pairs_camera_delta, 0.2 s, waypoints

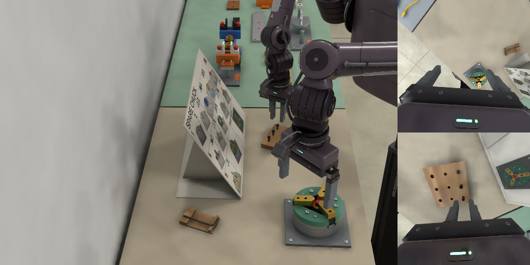R 258 -53 1844, 5 79 61, -84 -29 46, 24. L 217 109 1144, 6 79 61, -63 -45 64, 110. Base. Camera 1161, -5 -79 -61

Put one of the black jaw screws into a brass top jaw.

R: position x=+0 y=+2 z=+2 rotation rx=+0.1 ry=+0.0 rz=+0.0 | L: position x=+0 y=+0 z=+0 | base forward=+0 left=+0 turn_left=+0.0
